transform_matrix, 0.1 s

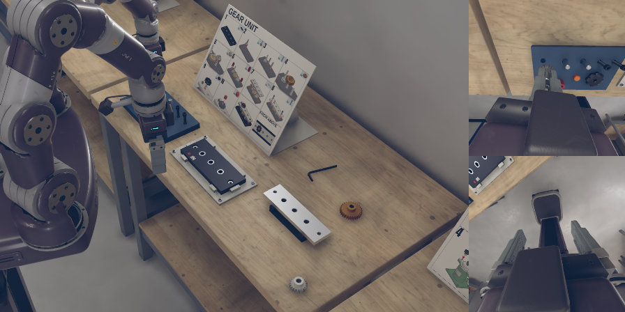R 285 -26 337, 0 0 -100, 0 -100 0, 94. L 375 597 103, 1 0 -100, 17 -99 0, 11. Base. Camera 177 -1029 1256, 20 70 -68, 96 -27 0
right matrix: 1.000 0.000 -0.002 0.285 0.000 -1.000 -0.003 -0.026 -0.002 0.003 -1.000 0.337; gripper: 0.094
left matrix: 0.986 0.168 0.009 0.375 0.167 -0.986 0.004 0.597 0.010 -0.002 -1.000 0.103; gripper: 0.011
base: 0.000 0.000 0.000

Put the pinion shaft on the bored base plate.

right matrix: 1.000 0.000 -0.002 0.285 0.000 -1.000 -0.002 -0.026 -0.002 0.002 -1.000 0.337
left matrix: 0.986 0.167 0.007 0.381 0.167 -0.986 -0.001 0.568 0.006 0.002 -1.000 0.118; gripper: 0.000
